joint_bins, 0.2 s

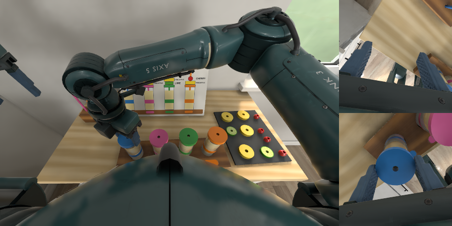R joints 103 -9 -92 99 -78 85 -47, 273 130 157, 0 -1 -100, -43 -90 1, 58. L joints 110 84 -82 112 -76 116 -123, 337 413 269, -1 1 -100, 43 -90 -1, 72. Torso joints 427. Base. Head 0 50. Camera 107 0 471, 64 0 -77, 0 -100 0

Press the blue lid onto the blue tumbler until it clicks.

127 128 126 128 127 127 128 113 128 128 128 128 128 128 128 168 128 128 128 128 128 128
